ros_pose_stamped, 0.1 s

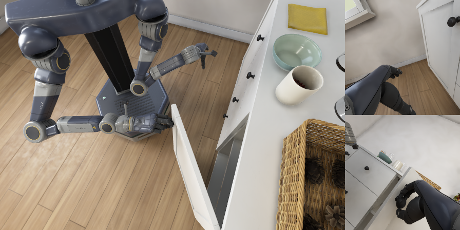R 450 112 658, 35 72 -60, 26 54 80, 23, tips 12 26 124, 24 64 124, 6 65 126, -10 43 56, -22 42 51. L 125 474 563, 2 36 -93, 81 -55 -20, 96, tips 15 12 123, 21 -106 124, 4 -106 125, -13 -107 122, -28 -104 102. Camera 711 36 1360, -38 15 -91, 40 92 -2
right_pose: {position: {x: 0.4499, y: 0.1124, z: 0.6578}, orientation: {x: 0.199, y: 0.872, z: 0.435, w: 0.103}}
right_gripper: {position: 0.0232}
right_thumb: {thumb_x: 0.0123, thumb_y: 0.0263, thumb_z: 0.1241}
right_index: {index_x: 0.0241, index_y: 0.0644, index_z: 0.1244}
right_middle: {middle_x: 0.0062, middle_y: 0.0645, middle_z: 0.1257}
right_ring: {ring_x: -0.0101, ring_y: 0.0434, ring_z: 0.0556}
right_little: {little_x: -0.0218, little_y: 0.0416, little_z: 0.0508}
left_pose: {position: {x: 0.1247, y: 0.4741, z: 0.5628}, orientation: {x: -0.875, y: -0.449, z: -0.090, w: 0.157}}
left_gripper: {position: 0.0960}
left_thumb: {thumb_x: 0.0150, thumb_y: 0.0120, thumb_z: 0.1231}
left_index: {index_x: 0.0211, index_y: -0.1057, index_z: 0.1242}
left_middle: {middle_x: 0.0040, middle_y: -0.1062, middle_z: 0.1253}
left_ring: {ring_x: -0.0126, ring_y: -0.1069, ring_z: 0.1215}
left_little: {little_x: -0.0282, little_y: -0.1044, little_z: 0.1022}

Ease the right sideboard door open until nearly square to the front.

right_pose: {position: {x: 0.4533, y: 0.0613, z: 0.6601}, orientation: {x: 0.179, y: 0.878, z: 0.433, w: 0.091}}
right_gripper: {position: 0.0082}
right_thumb: {thumb_x: 0.0196, thumb_y: 0.0465, thumb_z: 0.1191}
right_index: {index_x: 0.0231, index_y: 0.0595, index_z: 0.1235}
right_middle: {middle_x: 0.0056, middle_y: 0.0565, middle_z: 0.1217}
right_ring: {ring_x: -0.0100, ring_y: 0.0430, ring_z: 0.0556}
right_little: {little_x: -0.0213, little_y: 0.0414, little_z: 0.0511}
left_pose: {position: {x: 0.1246, y: 0.4740, z: 0.5631}, orientation: {x: -0.875, y: -0.449, z: -0.090, w: 0.158}}
